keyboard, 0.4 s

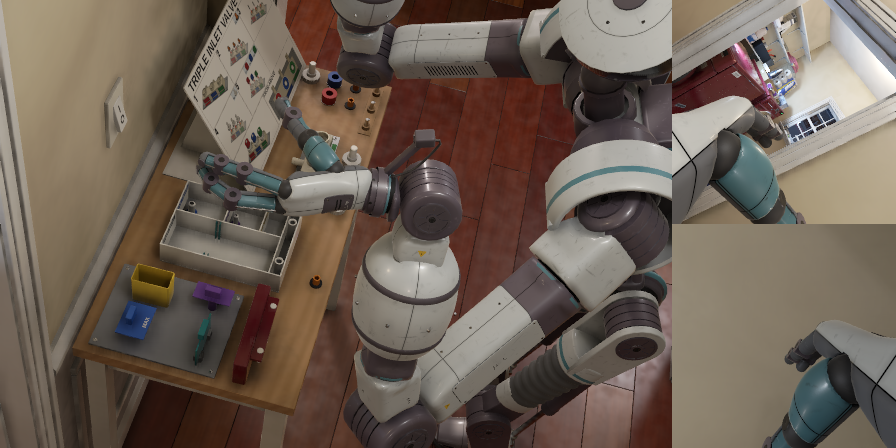R -25 1110 1465, -75 8 -66, -66 -8 74, 119, tips 21 -14 152, 30 130 154, 6 130 155. L 19 1070 992, -77 -10 63, 63 -3 77, 119, tips 21 13 152, 30 -130 154, 6 -130 154. Camera 1775, 10 78 62, 99 -12 0

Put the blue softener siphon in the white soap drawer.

R> a3 f3 l1 L> a2 f2
